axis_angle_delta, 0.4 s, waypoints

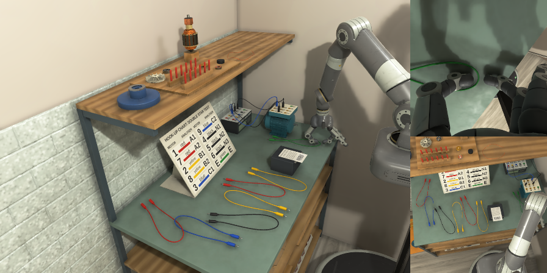R 422 -343 4, -5 -1 -100, -94 -34 5, 19, tips 0 -22 157, 30 122 159, 0 21 160, -30 122 159. Base. Camera 160 1200 910, 47 -73 -49, -86 -51 -6

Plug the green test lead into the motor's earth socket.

position: -0.1 0.1 0.0; rotation: -0.03 0.30 0.95 0.6; gripper: 1.1; thumb: 0.0 0.4 0.1; index: 0.0 0.4 -0.4; middle: 0.0 -0.5 0.0; ring: 0.0 0.2 -0.2
base: 0.0 0.0 0.0
